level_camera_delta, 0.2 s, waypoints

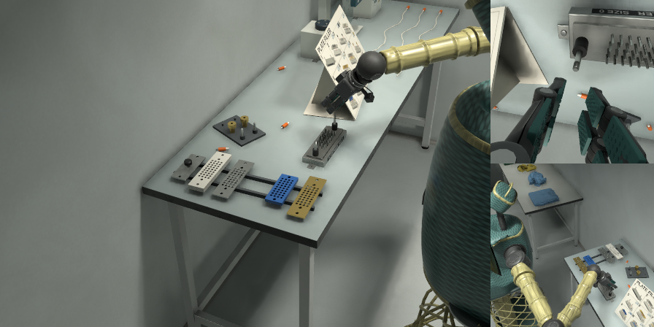R 236 1009 1729, -44 79 42, -68 1 -73, 27. Base. Camera 1140, -3 58 81, 100 5 0

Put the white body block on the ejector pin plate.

R476480489504487494537 B500500500
